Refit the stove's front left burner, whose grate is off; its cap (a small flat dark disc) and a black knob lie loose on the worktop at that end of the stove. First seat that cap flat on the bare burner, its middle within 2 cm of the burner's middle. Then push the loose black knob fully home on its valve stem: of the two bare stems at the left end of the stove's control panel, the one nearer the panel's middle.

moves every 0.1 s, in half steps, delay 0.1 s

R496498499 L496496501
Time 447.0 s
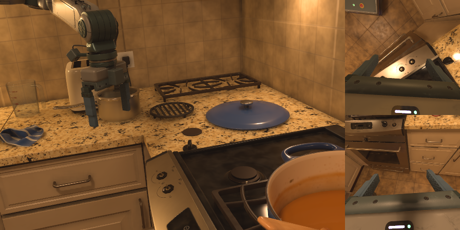C519 R419571245566563540546508412110e313560276 L457568452500600500553500585110e403488520

L499498508502506498500
L508500515505514495500
L522504531510528489500
L538508544516540484500
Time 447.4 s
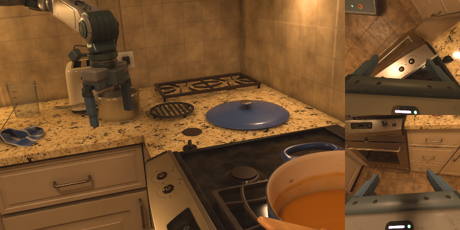C519 R419571245566563540546508412110e313560276 L459569454502600502558497582110e402489520

L551512557521554481500
L557516567525562479500e506478499
L562516575529568480500e519438491
L562518577533570480500e520442489
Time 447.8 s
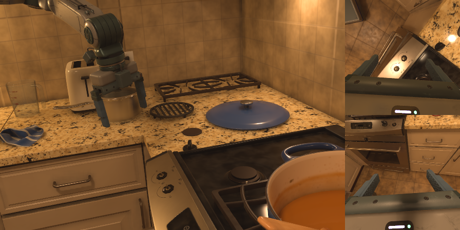C519 R419571245566563540546508412110e313560276 L468572463514598511578482560110e403486520

L562520577535572483500e520452489
L560520577536572485500e500502500
L559522581538572487500
L557524585538572489500e505496497
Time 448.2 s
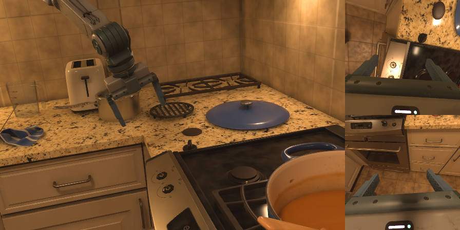C519 R419571245566563540546508412110e313560276 L478576474528594521592467522110e404482519

L556526591540572491500e502494498
L556530593542570492500e509484493
L555530596542570492500e484528510
L555534600544568492500e457574520
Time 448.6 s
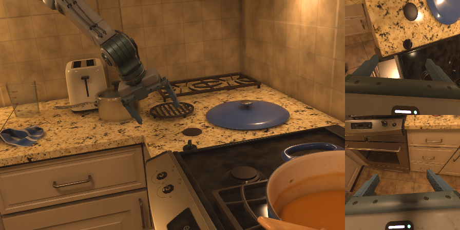C519 R419571245566563540546508412110e313560276 L487581488541587527591463480110e405482519

L552538606546568492500e439616530
L549546612547564492500e430634523
L547552614551562493500
L545558613555560494500
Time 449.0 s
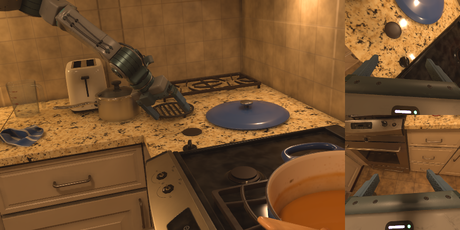C519 R419571245566563540546508412110e313560276 L496587505554578530576470442110e396498523

L540560606557554496500
L535558596557548500500
R498498498 L526550578548538503500
L518540559538528503500
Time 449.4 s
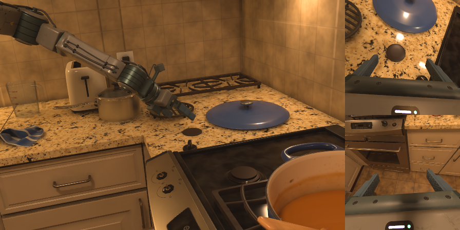C519 R419571245566563540546508412110e313560276 L503597520564569535556490418110e389517521

L509526538526516502500
L503512521
hold
hold
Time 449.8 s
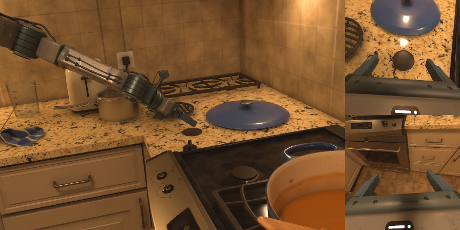C519 R419571245566563540546508412110e313560276 L504600525566565538550500413110e387524518

hold
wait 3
L494494499
L494492499
hold
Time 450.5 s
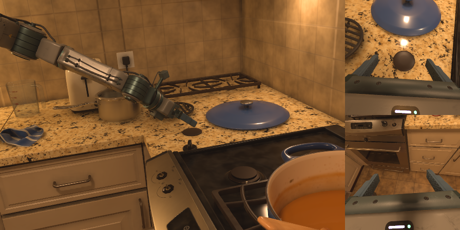C519 R419571245566563540546508412110e313560276 L504600525566565538550500413110e387524518

hold
hold
hold
L506506501500502500493
L514516502500502500482
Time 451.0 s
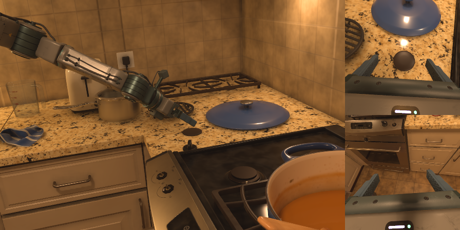C519 R419571245566563540546508412110e313560276 L504600526566565538550500413110e388524518

L523532505
L529542506500502500479
L527544506
L522540503500500500491
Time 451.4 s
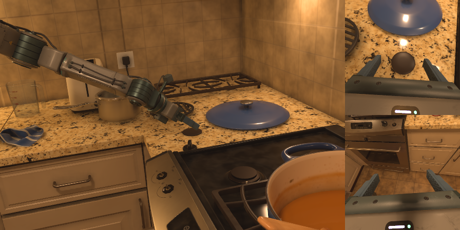C519 R419571245566563540546508412110e313560276 L509607527566565537549500413088e389533512

L514532502
L508524501500500498500
hold
hold
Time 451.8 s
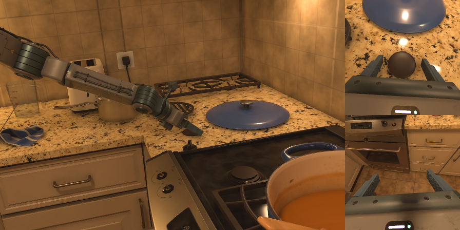C519 R419571245566563540546508412110e313560276 L511611527566565537549500413088e391538507

hold
L498500502500500500460
L498500502500500500460
L498500500500500500460
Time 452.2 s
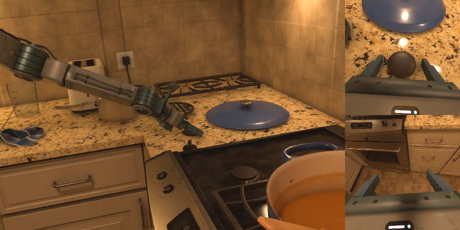C519 R419571245566563540546508412110e313560276 L511611527566565537549500413088e391539506

hold
L498500500500500500460
L496500501500500500490
L496500501500500500490
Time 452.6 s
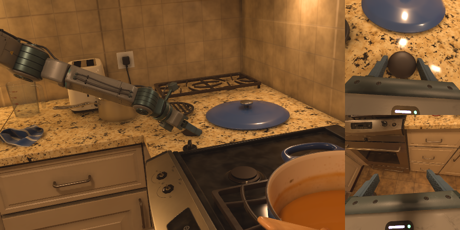C519 R419571245566563540546508412110e313560276 L511611527567565537549500413066e391539506

L496500501500500500490
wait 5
L498484500
L499466492
L501440476500502502500
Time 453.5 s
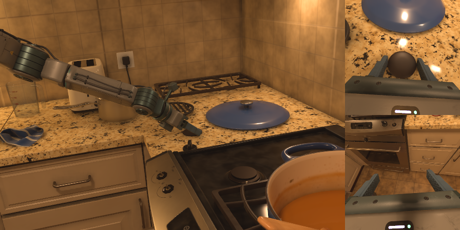C519 R419571245566563540546508412110e313560276 L511611527567565537549500413066e391538507

L505420452500504500500
L509422420500508500500
L513438393498512500500
L518460371500516500500
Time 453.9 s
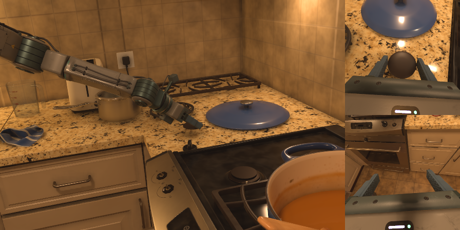C519 R419571245566563540546508412110e313560276 L512601520567565536547500412066e391532511

L521478362500520500500
L524488358500520500500
L522492356500520500500
L522492356500520498500
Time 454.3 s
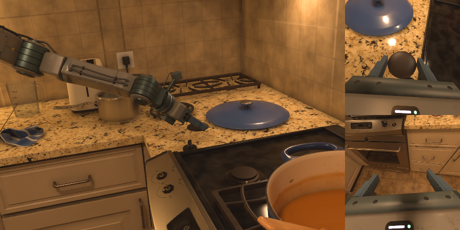C519 R419571245566563540546508412110e313560276 L515598499570565529538500408066e392540505

L520492353498520498500
L520492353498520498500
L520492355498520500500
L521492366500520500500
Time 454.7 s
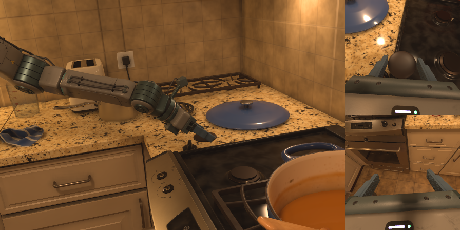C519 R419571245566563540546508412110e313560276 L519597474573565521527500404066e394549493

L519494379500518500500
L513494405500514498500
L508494430500510498500
L504494458
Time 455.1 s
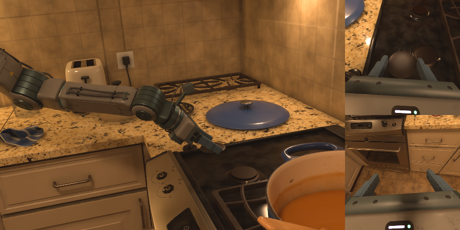C519 R419571245566563540546508412110e313560276 L522597459574565515520500402066e397556483

hold
hold
hold
hold
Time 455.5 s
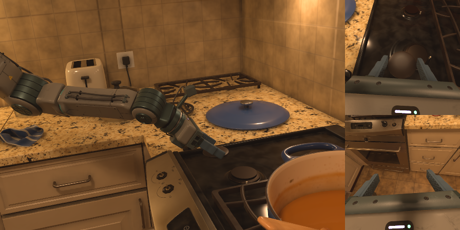C519 R419571245566563540546508412110e313560276 L523597455575565514518500402066e397557481

L507500491
L521504483
L543508470
L558514462
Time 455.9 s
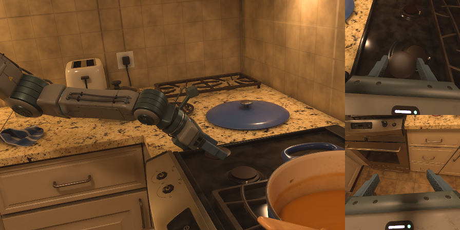C519 R419571245566563540546508412110e313560276 L526598453575565514518500402066e399557477

L569520455
L569526453500500500500
L554530463
L534532474
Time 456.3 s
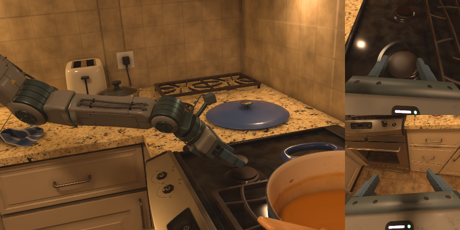C519 R419571245566563540546508412110e313560276 L536602447575565514518500402066e408558463

L516530488
L505524495
L498516498
L498506500
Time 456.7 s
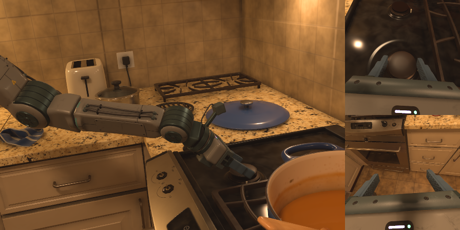C519 R419571245566563540546508412110e313560276 L539607445575565514518500402066e410557458

R498498500
hold
hold
L498498500500500500517
hold
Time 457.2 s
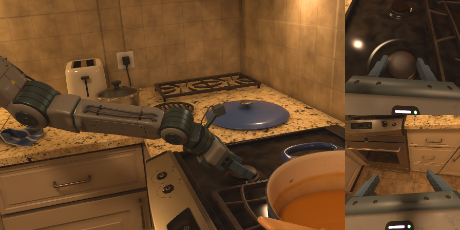C519 R419571245566563540546508412110e313560276 L539607445575565514518500402066e410557458

hold
hold
hold
hold
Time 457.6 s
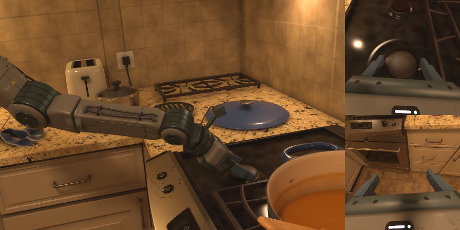C519 R419571245566563540546508412110e313560276 L539607445575565514518500402083e410557458

hold
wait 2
L495480503
L493460509500498500496
L480436526500486500500
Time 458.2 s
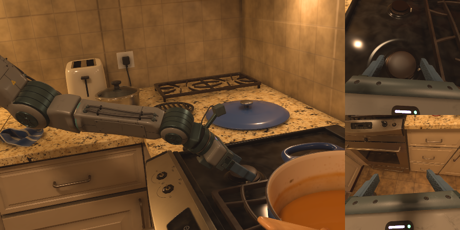C519 R419571245566563540546508412110e313560276 L538605446575565514519500402083e410557459

L465426546498472502486
L443442573497448504500
L424468596497426504484
L412494613497412504500
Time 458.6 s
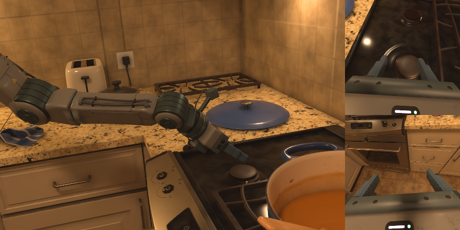C519 R419571245566563540546508412110e313560276 L532597455569566528538499408063e407557466

L405508620497404504497
L402514622497400504500
L402514622497400504500
L405514614497404504500
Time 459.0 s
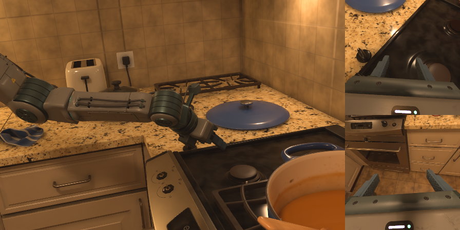C519 R419571245566563540546508412110e313560276 L518599473546569556578499438060e406557468

L413512603498414502500
L428510581500430502500
L445508559500448502500
L465502536500468502500
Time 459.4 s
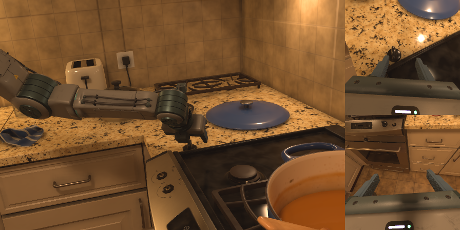C519 R419571245566563540546508412110e313560276 L507601486520570569596499473060e408555470

hold
hold
hold
L498496500500498500500
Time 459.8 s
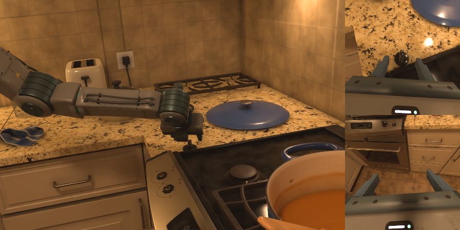C519 R419571245566563540546508412110e313560276 L505601489514570570598500480060e408554470

L498496500
hold
L498498502500500500487
L499502510500496500500
L499510520500490500474
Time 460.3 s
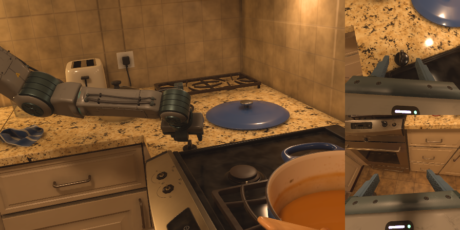C519 R419571245566563540546508412110e313560276 L505601489514570570598500481060e409554470

L502522531500486500500
L501532535500486500471
L502534529500490500500
L499530522
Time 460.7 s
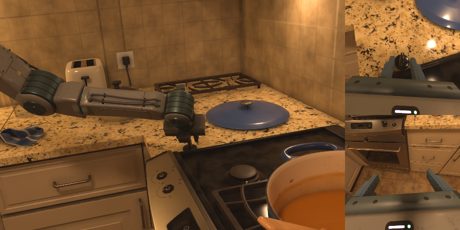C519 R419571245566563540546508412110e313560276 L505605493509570571599500487031e412552467

L498518512
hold
hold
L496498499500500498468
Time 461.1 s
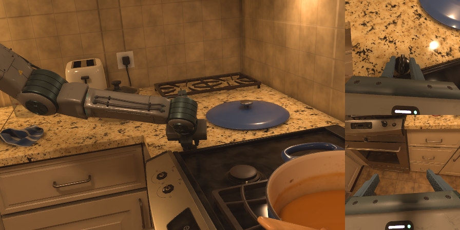C519 R419571245566563540546508412110e313560276 L506609495508570571599500489031e413552466

hold
L498496500
L498496500500500500500
hold
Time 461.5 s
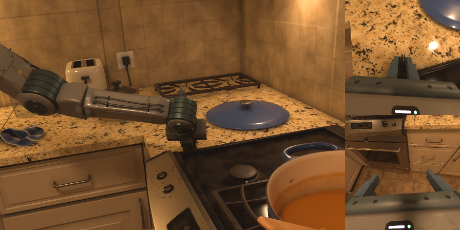C519 R419571245566563540546508412110e313560276 L506609495508570571599500489014e413552466

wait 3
L496482497
L493466493
L484442482502506498500
L473428464504518499500
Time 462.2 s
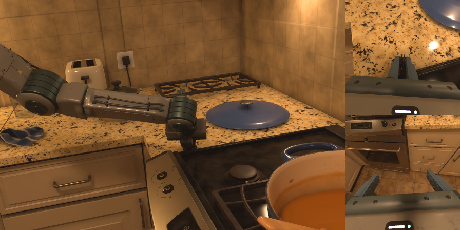C519 R419571245566563540546508412110e313560276 L505606495508570571599500489014e411552468

L456438437509538495500
L443458413513556494500
L433482398517572492500
L431496387517580490500
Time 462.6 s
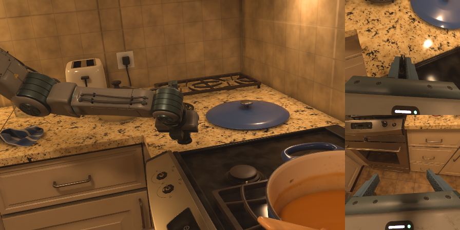C519 R419571245566563540546508412110e313560276 L500598485524566571595499470014e398558477

L427506383518584488500
L428508379516586486500
L426508379516586484500
L426508379514586484500
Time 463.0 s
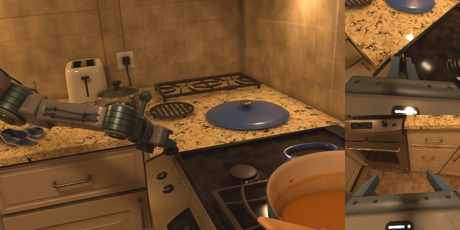C519 R419571245566563540546508412110e313560276 L489599468556558559573498432014e378565483

L429506385512582484500
L434506396510574485500
L447504416508560487500
L460504438505546491500
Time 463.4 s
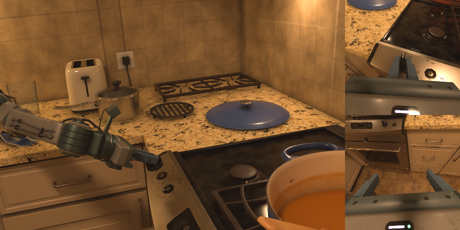C519 R419571245566563540546508412110e313560276 L479600451580549534539499408014e361567487

L475502462
hold
L495498493500506498500
hold
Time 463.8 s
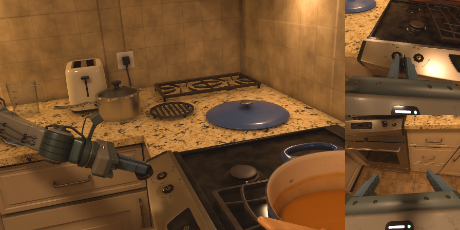C519 R419571245566563540546508412110e313560276 L475601445586546522525500403014e356567488

L498498500
hold
L500498498
L509496491
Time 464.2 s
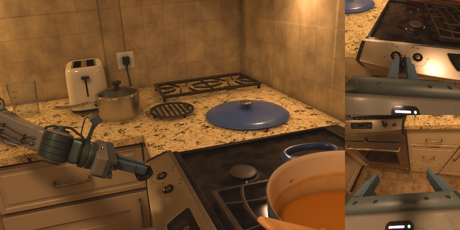C519 R419571245566563540546508412110e313560276 L475601444587545521524500403014e356567488

L523494481
L541492465
L555492453
L559496452
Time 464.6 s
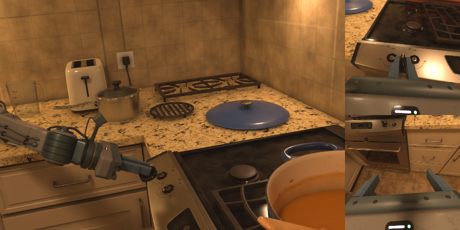C519 R419571245566563540546508412110e313560276 L482600439587545521524500403014e360570482

L554502457
L540510471
L524514485
L513516496
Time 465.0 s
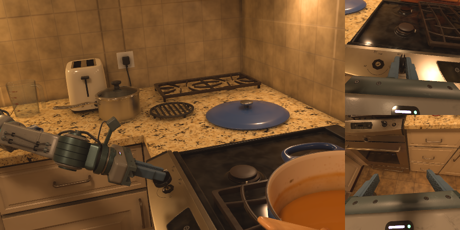C519 R419571244566563540546508412110e313560276 L488602435587545521524500403014e365573474

L506516501
hold
hold
hold
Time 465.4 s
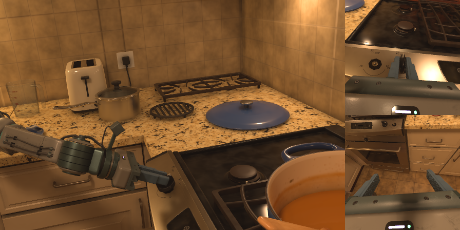C519 R419571245566563540546508412110e313560276 L489604435587545521524500403014e365574472

L498500500
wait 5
L500498502
hold
hold
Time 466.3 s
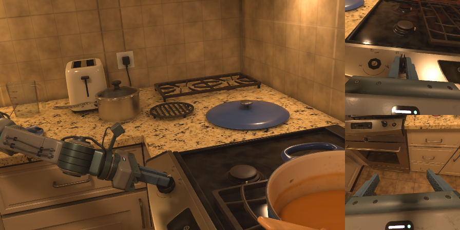C519 R419571245566563540546508412110e313560276 L489604435587545521524499403014e365574472

L498498502
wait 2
L498500502
L498504502
L502512502500500502500
L506520503499500504500
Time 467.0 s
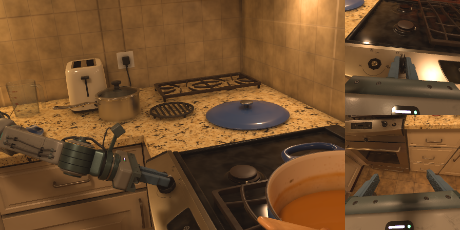C519 R419571245566563540546508412110e313560276 L489605435587545521524499403014e365574472

L512528504499500506500
L517536506499500508500
L517538506499500510500
hold
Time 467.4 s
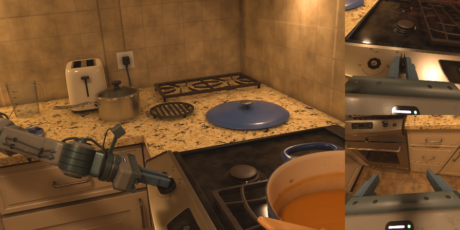C519 R417570244567563540546508412110e313560276 L489605435587545521524499403014e367574471

hold
hold
hold
hold
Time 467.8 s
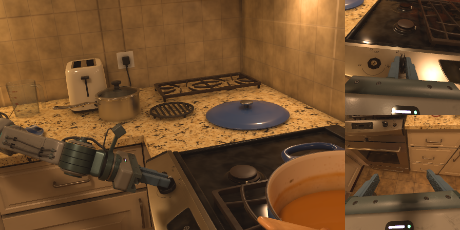C519 R417570244567563540546508412110e313560276 L489605435586546521524500403013e367574471

L509522505499500504500
L504508503500500500500
L500502502500500498500
L496498499
L496496499500500498500
